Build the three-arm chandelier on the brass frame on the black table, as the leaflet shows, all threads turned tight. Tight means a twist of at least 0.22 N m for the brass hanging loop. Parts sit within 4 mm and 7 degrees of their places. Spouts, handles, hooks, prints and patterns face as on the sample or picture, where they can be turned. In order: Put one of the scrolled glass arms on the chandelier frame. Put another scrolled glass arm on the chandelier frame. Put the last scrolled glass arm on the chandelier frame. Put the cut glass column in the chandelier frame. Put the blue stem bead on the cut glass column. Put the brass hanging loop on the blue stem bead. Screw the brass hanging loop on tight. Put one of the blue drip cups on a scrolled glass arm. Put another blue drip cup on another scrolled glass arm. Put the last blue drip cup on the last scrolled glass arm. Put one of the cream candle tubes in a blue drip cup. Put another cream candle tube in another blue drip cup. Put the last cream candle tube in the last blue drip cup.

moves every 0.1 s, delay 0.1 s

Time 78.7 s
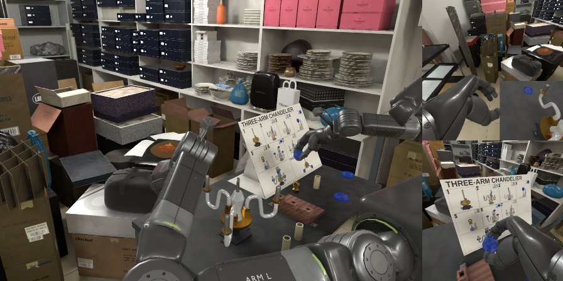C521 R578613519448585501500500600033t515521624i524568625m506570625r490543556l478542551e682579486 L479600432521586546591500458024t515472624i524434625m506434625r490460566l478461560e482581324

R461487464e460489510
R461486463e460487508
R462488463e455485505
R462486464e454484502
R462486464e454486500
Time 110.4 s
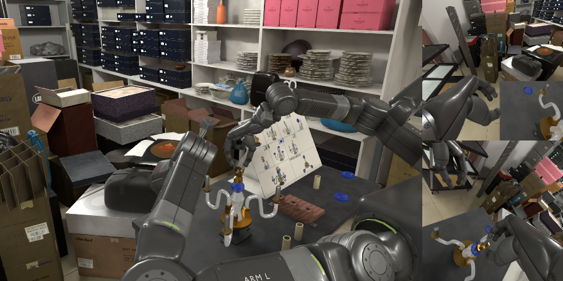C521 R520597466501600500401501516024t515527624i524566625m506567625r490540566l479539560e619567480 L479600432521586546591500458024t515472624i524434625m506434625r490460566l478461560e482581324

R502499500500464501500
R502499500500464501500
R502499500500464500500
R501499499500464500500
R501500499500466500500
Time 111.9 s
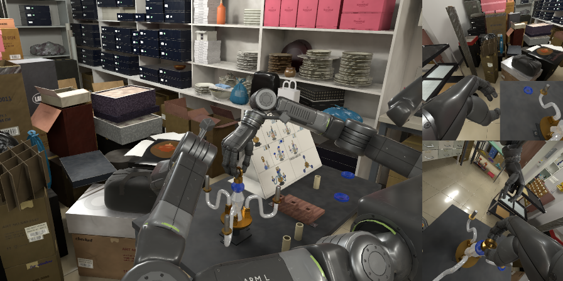C521 R521604466501600500422501437024t515527624i524566625m506567625r490540566l479539560e610581478 L479600432521586546591500458024t515472624i524434625m506434625r490460566l478461560e482581324

Rm500495500
Rt500504500i500495500m500495500
Rt500504500i500495500m500495500
Rt500504500i500495500m500495500
Rt500504500i500495500m500495500
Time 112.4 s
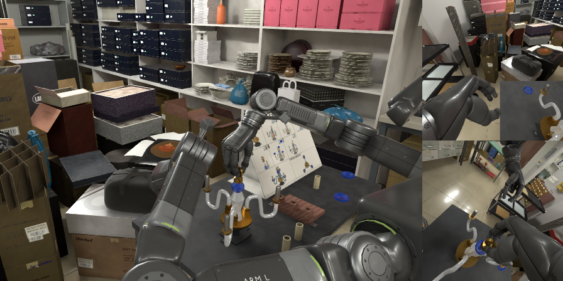C521 R521604466501600500422501437010t515534624i524559626m506559625r490540566l479539560e610581478 L479600432521586546591500458024t515472624i524434625m506434625r490460566l478461560e482581324

Rt500504500i499500500m500495500
Rt500504500m500499500
R502499500t500504500
R502499500500502500500t499504500
R502499500500510500500t500503499i500497499m500496498
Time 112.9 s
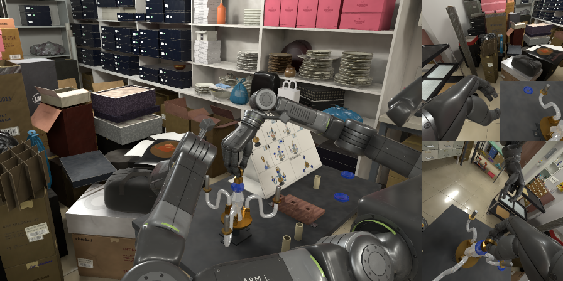C521 R520604466501600500422501437003t516540624i523558626m506556626r490540566l479539560e610580478 L479600432521586546591500458024t515472624i524434625m506434625r490460566l478461560e482581324

R501499500501520500500t501515493i499490496m499490495r500500498l500500498
R502499500501525500500t504529484i497483493m499483491r500500497
R502498500500527501500t506537476i496481491m498477486r500500497l501500497
R502498500500527501500t507535478r500500497e514487505
R502497500500527500500i496484492m501477486r500500497l501501497
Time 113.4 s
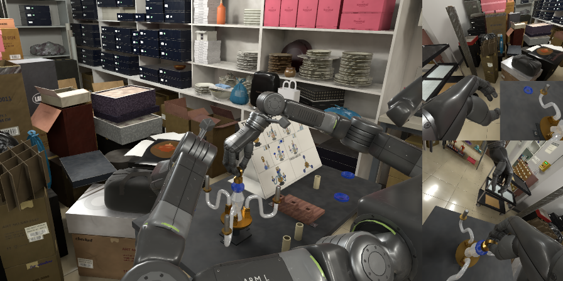C521 R520605466500600500404500471000t514545622i526553624m505556625r490540563l479539557e618578482 L478600432521586546591500458024t515472624i524434625m506434625r490460566l478461560e482581324

R502496500501527499500i493486493r500500497
R502496499501527499500r500500497l500500498
R502497499501526499500m497475485r500501497l500500498
R502497500500527499500
R502497500500527499500t511534479r500501498l500501498
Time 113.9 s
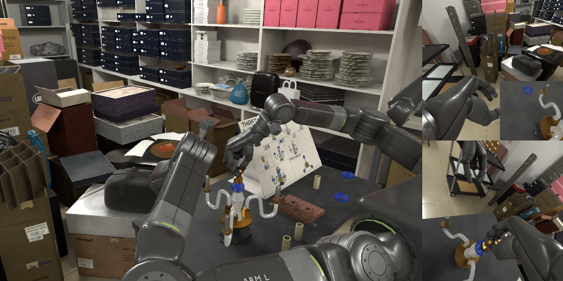C521 R520605466499600500403499523000t512545622i527550623m507558626r490541558l479540553e620571482 L479600432521586546591500458024t515472624i524434625m506434625r490460566l478461560e482581324

R502496500500525498500e491482490
R502497500500516498500
R502497499500507498500t512534478m497473483r500501499l500501499
hold
Rt513535478i493488493m497472483l500501499
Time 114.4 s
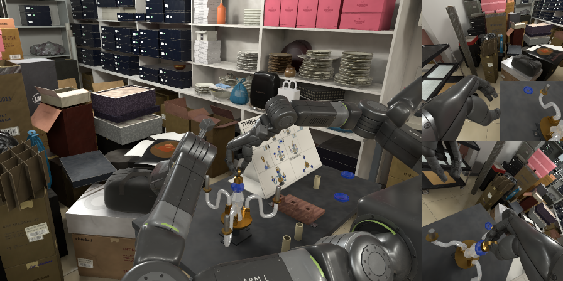C521 R520605466499600500411499545000t512545622i527549623m507558626r490542557l478541552e618566480 L478600432521586546591500458024t515472624i524434625m506434625r490460566l478461560e482581324

Rt514535478r499501499
hold
hold
Rt514535478i492486493
hold
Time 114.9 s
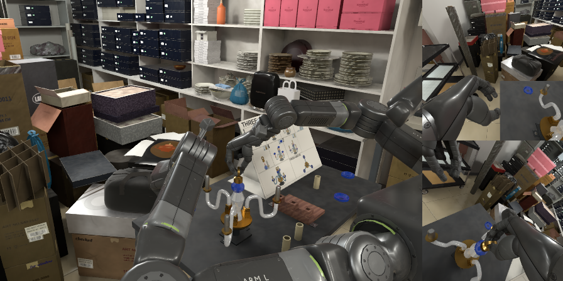C521 R520605466500600501411499545000t513544622i527550623m507558626r490543556l478542551e618566480 L478600432521586546591500458024t515472624i524434625m506434625r490460566l478461560e482581324

hold
R502497499
hold
Rt515535477i494485491m497472482
hold
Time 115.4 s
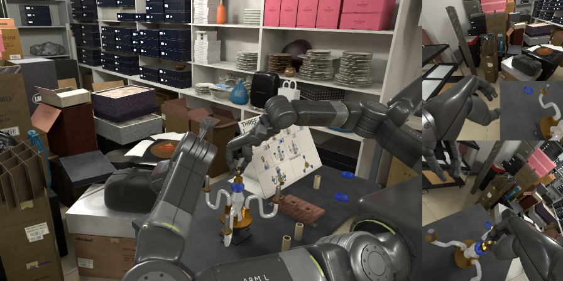C521 R520605466500600500411499545000t513544622i525550623m507558626r490543556l478542551e618566480 L479600432521586546591500458024t515472624i524434625m506434625r490460566l478461560e482581324

hold
R502497499t513534479i498487493m497473483
R502497499500501499500
hold
Rt510535478m497474483
